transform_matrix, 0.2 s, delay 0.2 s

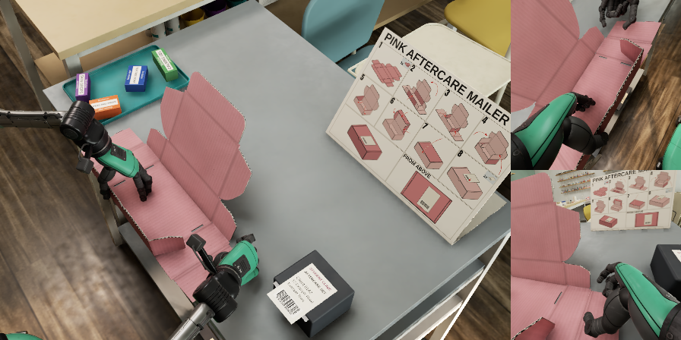R 645 -215 852, 3 69 -72, 100 -5 0, 40, tips 15 9 117, 15 85 118, 6 44 74, -10 40 66, -22 39 60. L 532 49 857, -31 8 -95, -84 44 31, 69, tips 20 -24 124, 21 -106 124, 2 -111 124, -12 -107 122, -28 -104 102. Base. Camera 324 -758 1895, 38 50 -78, 80 -60 0
right matrix: 0.035 0.999 0.030 0.645 0.719 -0.046 0.693 -0.215 0.694 -0.003 -0.720 0.852; gripper: 0.040; thumb: 0.015 0.009 0.117; index: 0.015 0.085 0.118; middle: 0.006 0.044 0.074; ring: -0.010 0.040 0.066; little: -0.022 0.039 0.060
left matrix: -0.442 -0.840 -0.314 0.532 -0.894 0.441 0.078 0.049 0.073 0.315 -0.946 0.857; gripper: 0.069; thumb: 0.020 -0.024 0.124; index: 0.021 -0.106 0.124; middle: 0.002 -0.111 0.124; ring: -0.012 -0.107 0.122; little: -0.028 -0.104 0.102
base: 0.000 0.000 0.000

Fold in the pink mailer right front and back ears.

right matrix: 0.024 0.999 0.028 0.653 0.702 -0.037 0.712 -0.211 0.712 0.002 -0.702 0.850; gripper: 0.041; little: -0.021 0.039 0.060
left matrix: -0.439 -0.822 -0.362 0.531 -0.895 0.437 0.094 0.051 0.081 0.365 -0.927 0.844; gripper: 0.074; thumb: 0.020 -0.026 0.124; middle: 0.002 -0.123 0.122
